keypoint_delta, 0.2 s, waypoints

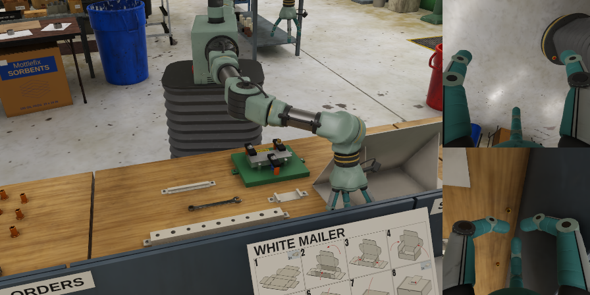R 314 682 764, 12 97 -23, -12 -21 -97, 23, tips 0 -20 133, 19 5 133, -17 10 133. L 326 554 2021, 0 100 0, -1 0 -100, 142, tips 0 82 147, 71 -41 147, -71 -41 147. Base. Camera 788, -2 52 86, 100 3 0

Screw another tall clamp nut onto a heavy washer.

R500536490495502512492503503i502512501m500500500 L501499498
